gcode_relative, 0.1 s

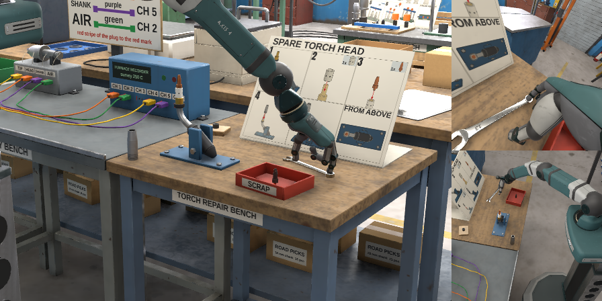R 475 -587 29, 32 21 -92, 2 -98 -22, 47, tips 15 4 124, 15 89 125, 6 44 74. Base. Camera -1125 -1064 582, 87 38 -30, 40 -91 1

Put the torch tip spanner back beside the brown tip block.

G91 G1 X6.8 Y4.3 Z0.2 A-0.1 B0.0 C0.6 S47.2
